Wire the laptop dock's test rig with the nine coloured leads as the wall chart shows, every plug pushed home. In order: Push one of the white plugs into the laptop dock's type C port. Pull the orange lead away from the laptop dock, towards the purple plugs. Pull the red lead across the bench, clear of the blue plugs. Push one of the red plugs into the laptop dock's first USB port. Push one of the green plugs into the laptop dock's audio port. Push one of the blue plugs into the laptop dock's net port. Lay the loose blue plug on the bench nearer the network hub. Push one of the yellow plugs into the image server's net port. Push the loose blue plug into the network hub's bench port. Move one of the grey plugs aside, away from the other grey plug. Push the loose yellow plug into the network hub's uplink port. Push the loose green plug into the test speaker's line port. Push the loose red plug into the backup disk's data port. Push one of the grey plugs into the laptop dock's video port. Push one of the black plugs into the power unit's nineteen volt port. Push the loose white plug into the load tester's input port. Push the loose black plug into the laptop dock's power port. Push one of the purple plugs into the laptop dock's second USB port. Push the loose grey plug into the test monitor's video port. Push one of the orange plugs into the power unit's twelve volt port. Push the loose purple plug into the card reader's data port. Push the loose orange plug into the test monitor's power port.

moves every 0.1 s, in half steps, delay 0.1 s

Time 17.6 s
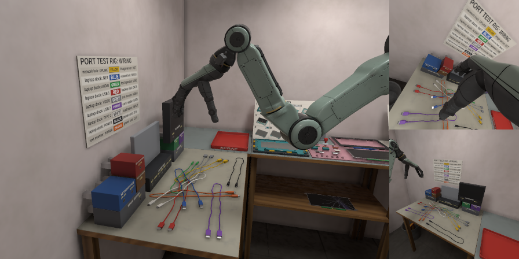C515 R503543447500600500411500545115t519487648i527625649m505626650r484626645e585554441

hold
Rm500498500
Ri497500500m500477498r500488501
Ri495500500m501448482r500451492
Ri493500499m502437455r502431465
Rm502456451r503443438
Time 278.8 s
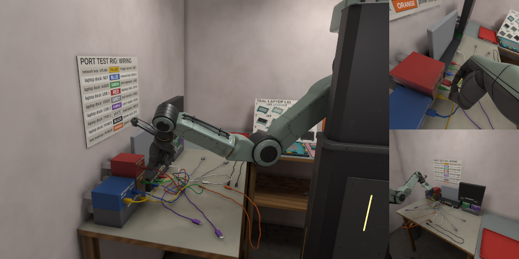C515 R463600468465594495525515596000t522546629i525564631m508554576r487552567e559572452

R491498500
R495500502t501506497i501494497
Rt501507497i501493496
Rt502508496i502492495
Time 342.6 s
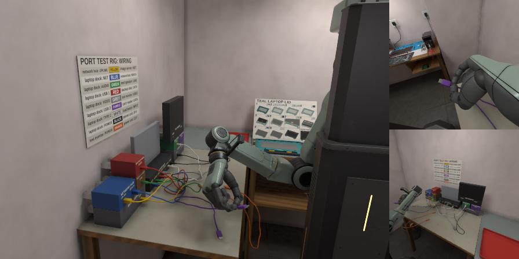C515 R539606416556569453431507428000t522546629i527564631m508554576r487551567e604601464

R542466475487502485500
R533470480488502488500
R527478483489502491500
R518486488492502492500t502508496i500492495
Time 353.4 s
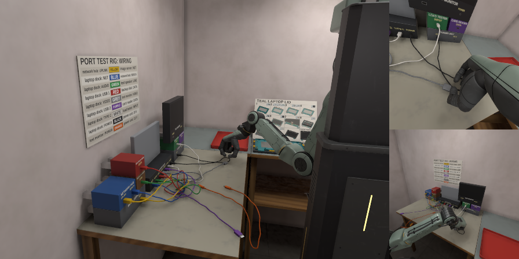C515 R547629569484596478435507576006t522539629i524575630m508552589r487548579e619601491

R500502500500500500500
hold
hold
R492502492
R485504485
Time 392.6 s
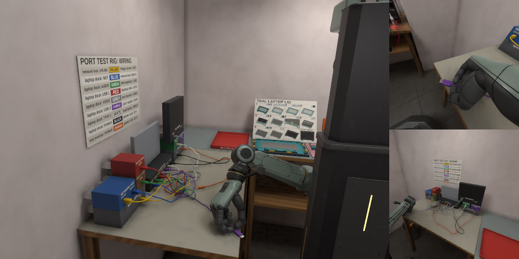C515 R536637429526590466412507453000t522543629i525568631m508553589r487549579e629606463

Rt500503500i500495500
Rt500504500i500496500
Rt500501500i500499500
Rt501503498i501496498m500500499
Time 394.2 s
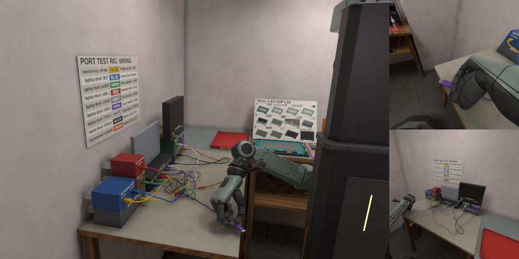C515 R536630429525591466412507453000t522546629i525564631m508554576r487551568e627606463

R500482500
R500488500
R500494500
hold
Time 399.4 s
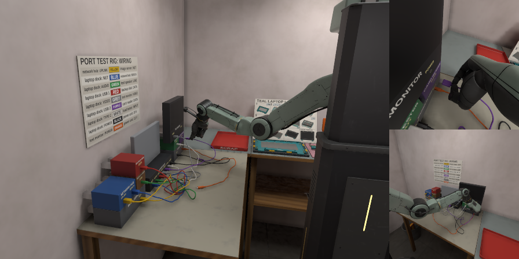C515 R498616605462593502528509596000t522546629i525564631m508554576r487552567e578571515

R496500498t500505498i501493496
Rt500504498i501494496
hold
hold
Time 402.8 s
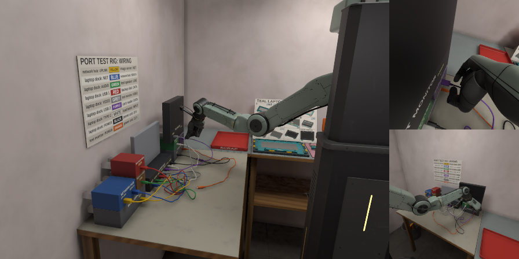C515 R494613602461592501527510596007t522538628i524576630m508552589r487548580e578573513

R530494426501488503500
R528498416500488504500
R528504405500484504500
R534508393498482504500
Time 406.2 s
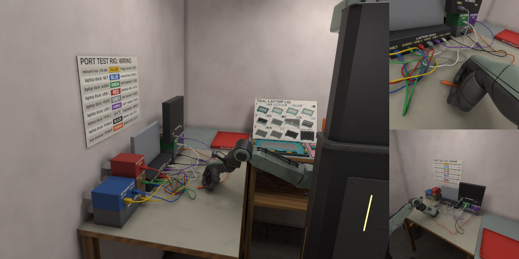C515 R515637500460590484477507597006t522539628i524574630m508552590r487548580e631606464

Rt500504500i501495500
hold
Rt500503500i501495500
Ri500495500
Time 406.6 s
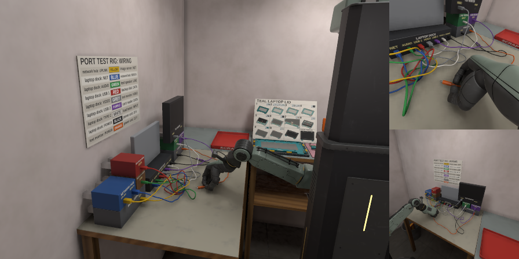C515 R515637500460590484477507597000t522543628i525569631m508552590r487548580e631606464

Rt500503500i500495500
Rt500503500i500495500
Rt500504500i501495499
Rt500501499i500498499
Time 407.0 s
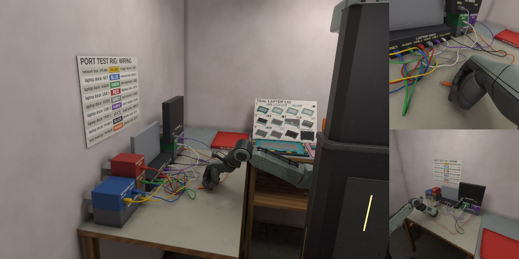C515 R515637500460590484477507597000t522545629i525564631m508552590r487548580e631606464

Rt501504498i501496498m500500498r500500497
Rm500500496r500500496
Ri501496498
R500498500t501505498i501495498m500500496r500501497
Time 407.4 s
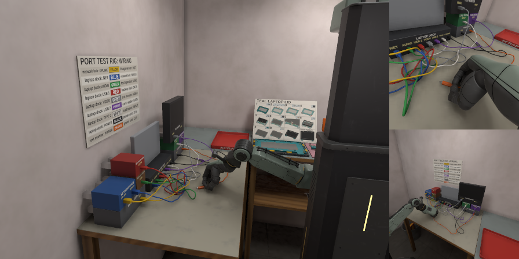C515 R515637500460590484477507597000t522545629i525563631m508552586r487548576e631606464

R500492500t501506497i501495497m500500497r500501497
R500484500i501494497m500500497r500501497
R500478500t501507497i501494496m500500496r500501497
R500474500t500505497i500495497r500501497
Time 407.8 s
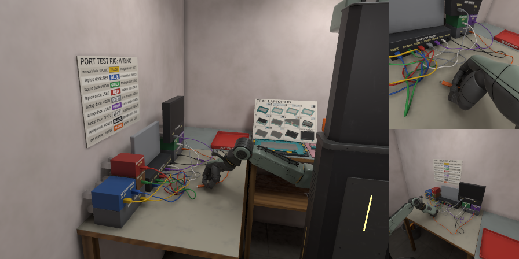C515 R515633500460590484477507597000t523545629i525563631m508553581r487550572e630606464

R500472500m500500496r500501497
R500476500r500501497
R498480499m500501497r500501497
R500488500
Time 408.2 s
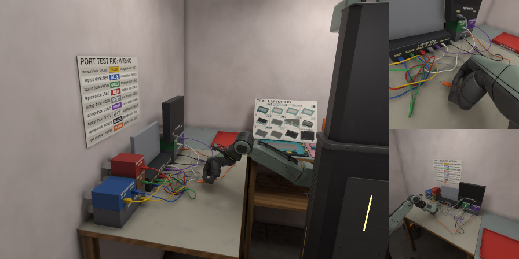C515 R515628500460590484477507597000t522545629i525563631m508553578r487551569e628606464

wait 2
R500500500
hold
R498498504
R499494508
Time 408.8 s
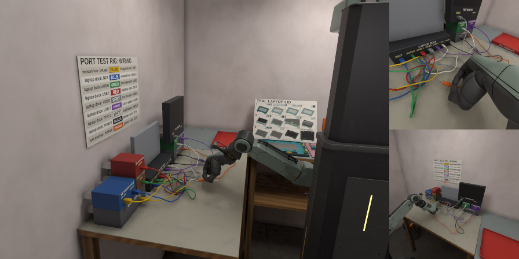C515 R515627501460590484477507597000t522545629i525563631m508554577r487552568e628606464

R498486530
R498476565500502500500
R497470592500506500500
R495470605500512500500
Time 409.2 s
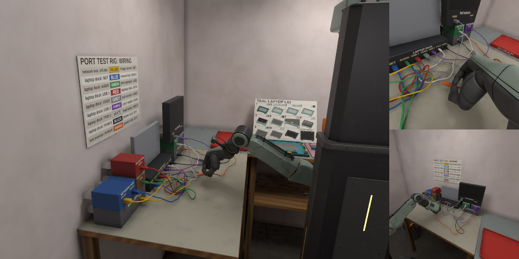C515 R514622516459590485480507598000t522545629i525563631m508554577r487552568e622605467

R494472609501516498500t501506497
R491472610501518498500t501507497i501494496
R490470612501520498500t501508497i502493496
R488470611502522496500t501509496i502492495m500501499
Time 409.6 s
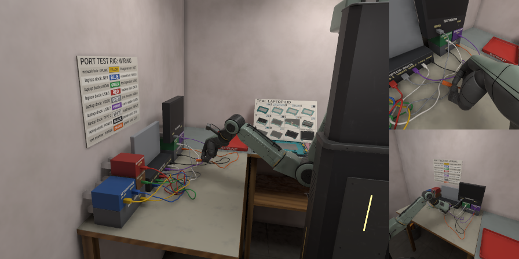C515 R512616541459591490493508599000t522545629i526563631m508554576r487552568e610602476

R487470610503524497500t501510495i502491494
R485470609503524499500t501511495i501490494
R481470607501524498500
R478470609502524496500
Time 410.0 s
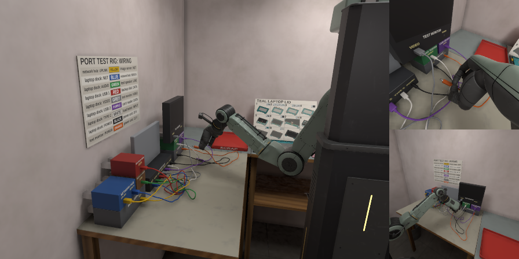C515 R509610566460591497511508599000t522545629i525563631m508555576r487552568e597595489

R477472608502522496500
R473472606503520497500
R469472605503518499500
R468474602503516499500
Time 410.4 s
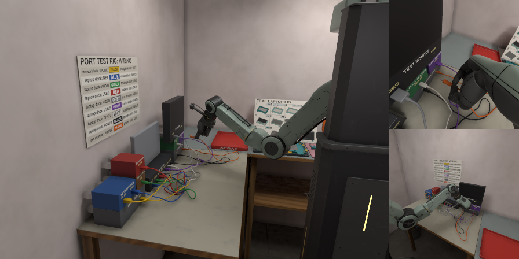C515 R504604587461592502523508597000t522546629i525563631m508555576r487552568e584583504

R468478587501512498500
R472484564
R479492539
R486498516
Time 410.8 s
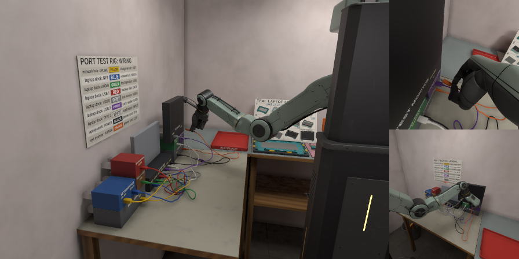C515 R498601602463593504528508596000t522546629i525563631m508555576r487552568e577571514

R492498503
Rt502509495i502491494
R498500499502502501500t501506497i501493496
Rt501505498i501494497
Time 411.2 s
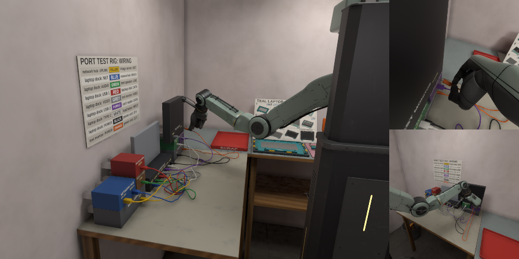C515 R497601603462592505529507595000t522545629i525563631m508555576r487552568e576570515

R501500498
Rt501505497
R500500500501496498500
R499502502500492496500
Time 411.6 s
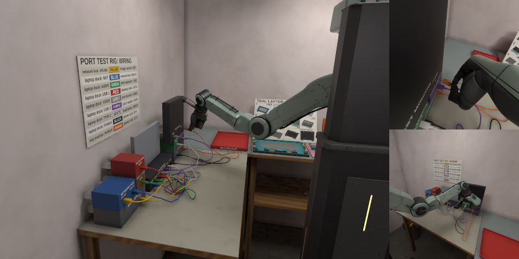C515 R497601603463593505528507596000t522545629i525563632m508555576r487552568e576570514

R499502502498488495500
R499502502496486494500
R499504502499486493500
R499502502500492496500
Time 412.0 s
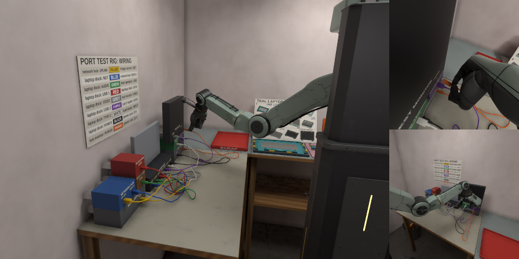C515 R497602603467594500519507598000t522545629i525563632m508555576r487552568e576568516

R498500499498496499500
hold
R500500500500500500500
hold
R500498500
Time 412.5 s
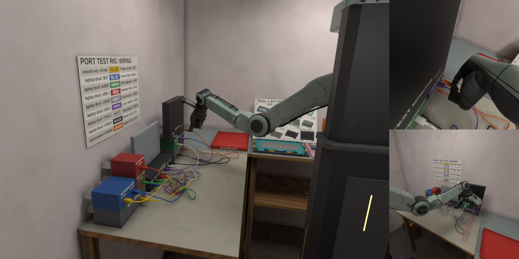C515 R497602603468595499517507598000t522545629i525563632m508555576r487552568e576568517

hold
hold
R502498501
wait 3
R497500501
R493502501501502498500
R490502502
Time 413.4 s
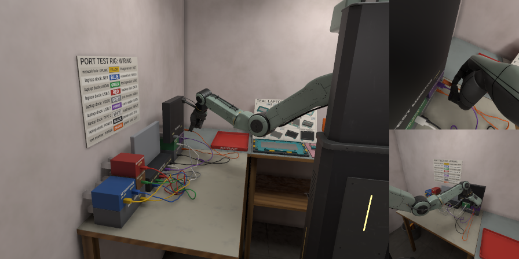C515 R496602603468595499518507598000t522545629i525563632m508555576r487552568e575567517

R488500501
R488500503
R488500503
R491498500
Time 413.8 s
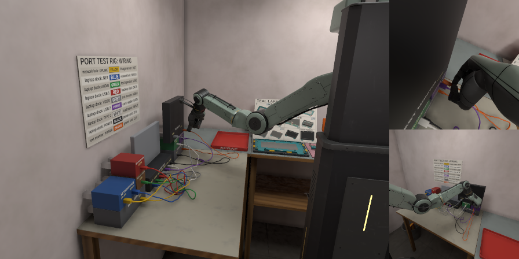C515 R494602604469595499518507598000t522545629i525563632m508555576r487552568e573565518

Rt501507497i501494496
R496498500i502493495
Rt502509496i502492495
Rt502510495i502490494
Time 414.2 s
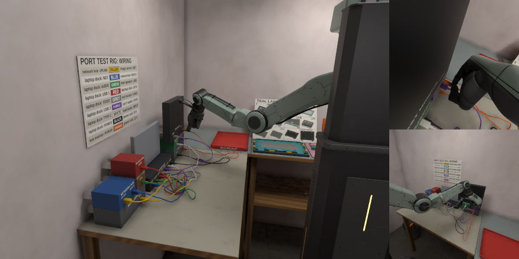C515 R494602604469595499519507598000t521545629i525563632m508555576r487552568e573564518

R496496498501502503500t502511494
R496492498502502505500
R497490497501504507500
R499490497501504507500
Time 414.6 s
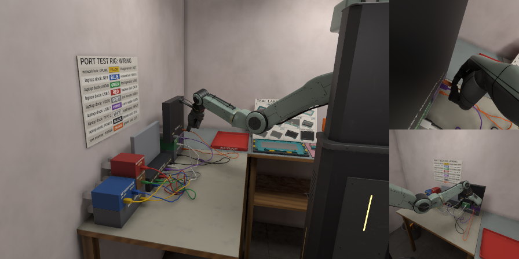C515 R493602604466594501520507598000t521545629i525563632m508555576r487552568e574566517

R496490498501502507500
R496492498502502505500
hold
hold
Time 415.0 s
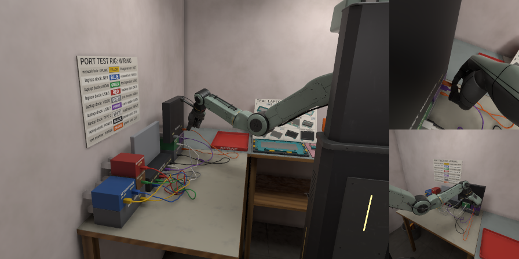C515 R494600604463593502522507597000t521545629i525563632m508555576r487552568e575567516

hold
hold
R490496498501502503500t503516491i503484489m500499501r500500501
R483496499500502504500t504523485i505478483
R478496499500502504500t504524485
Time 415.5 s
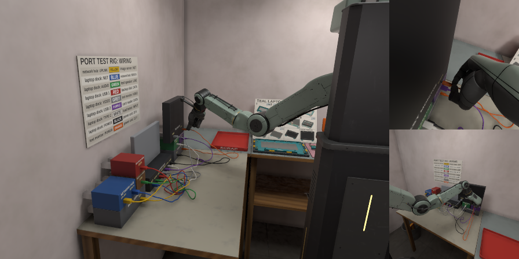C515 R493600604462592503523507597000t521546629i525564632m508554576r487552568e574567516

R478496499501500503500i505477482r500500499
R478496499m500500499
R483498499t505524484
R483496499
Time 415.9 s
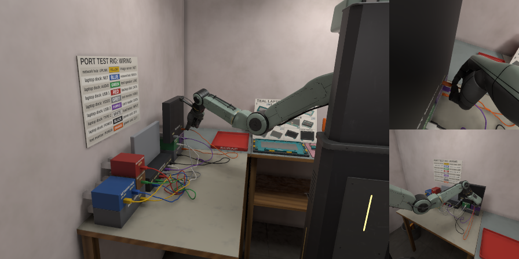C515 R492600604461592503524507597000t521546629i525564632m508554576r487552568e574566516

hold
hold
R492498499t505521487i505480485m500500501r500500501
R500500500500500500500t503507495i502496493m500499506r500498505
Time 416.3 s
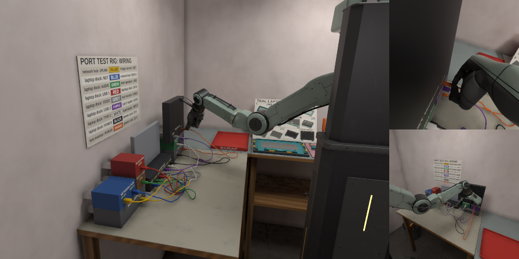C515 R492600604461592503524507597000t521546629i525564632m509554576r487551567e574567516

R500500500t501489498i498516498m500498509r500497509
R501498498t501481500i498520499m499500507r500500508
R506492496t500480502i496522501m499501508r500499507
R516488494t500489501i498510500
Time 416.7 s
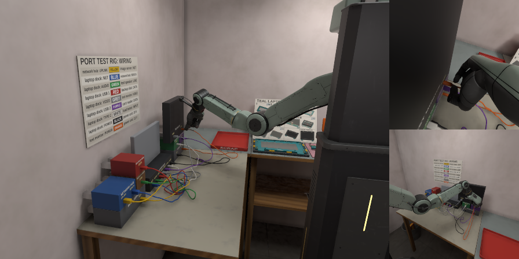C515 R492600603461592503524507597015t522532628i523581630m508552584r487550577e574567516

R529474478t500497500i500503500m500500504
R540462459
R550460441
R553462434500498500500i500499500
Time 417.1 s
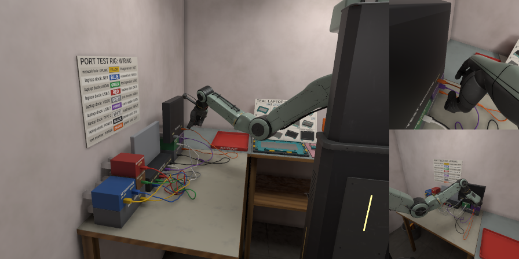C515 R499593597460592504524507597024t522526629i523587630m508553590r487548580e579575511

R554462427500498500500
R558462423500498500500
R563462421499498502500
R568458421
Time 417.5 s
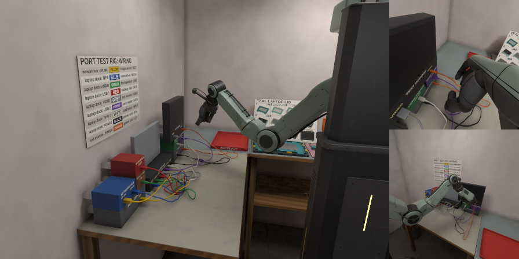C515 R512585581459591505523505597024t522526629i523586630m508553590r487548580e586585503

R563458432497498501500
R547466453497498501500
R532476472
R516486488
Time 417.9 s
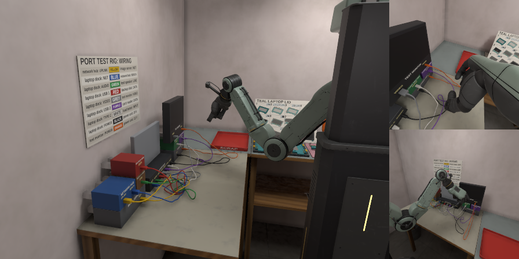C515 R524576568457590504522506597024t522526629i523586630m508553590r487548580e590589499

R506494496
R503496499
hold
hold
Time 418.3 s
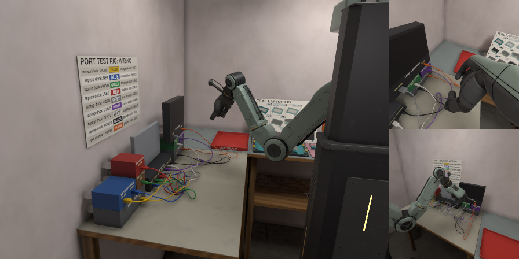C515 R525575567458591504522507597024t522526629i523586630m508553590r487548580e590588499

hold
hold
hold
hold
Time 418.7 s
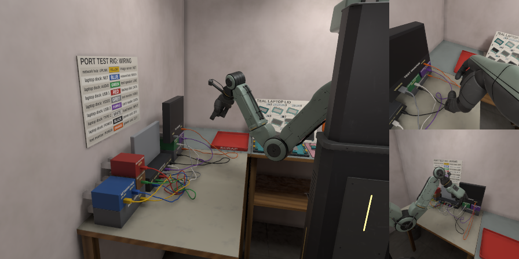C515 R525575567458591503522507597024t522526629i523586630m508553590r487548580e590588499

hold
hold
hold
hold
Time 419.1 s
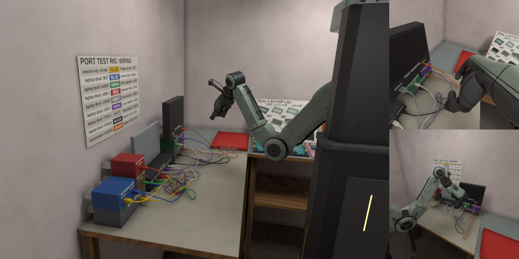C515 R525575567458591503522507597024t522526629i523586630m508553590r487548580e590588499

done
